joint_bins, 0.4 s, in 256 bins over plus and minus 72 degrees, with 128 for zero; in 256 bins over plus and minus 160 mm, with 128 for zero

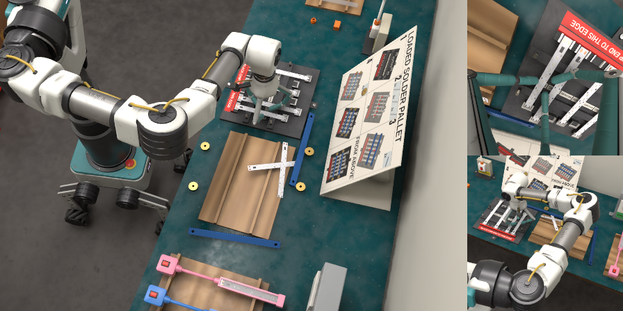R joints 100 22 -108 100 91 -73 -3, 597 -11 -3, 1 0 -100, 18 98 0, 28, tips 0 -21 167, 18 9 167, -18 10 168. Torso joints 283. Base. Camera 674 -792 1253, -10 45 -89, 99 15 -4

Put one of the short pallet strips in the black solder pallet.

132 131 131 122 138 121 142 50 128 126 128 130 130 128 126 129 128 128 128 128 128
